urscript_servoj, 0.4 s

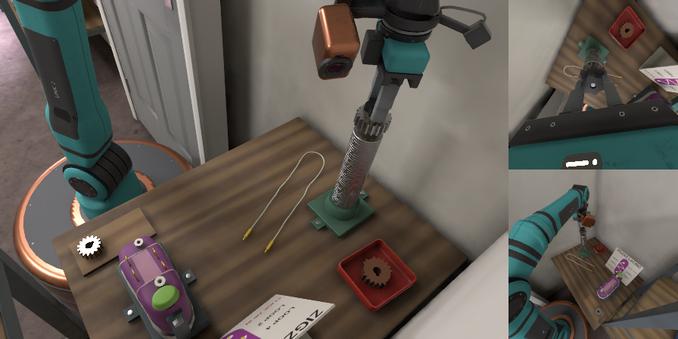R joints -28 5 87 0 88 168, 630 304 1029, 0 0 -100, 65 -76 0, 34. Camera 803 -137 1373, -46 46 -76, 69 72 2
servoj([-0.4904, 0.0820, 1.5226, 0.0010, 1.5363, 2.9302])
rq_move(177)

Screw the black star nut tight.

servoj([-0.4919, 0.0810, 1.5244, -0.0050, 1.5307, 2.9360])
rq_move(146)
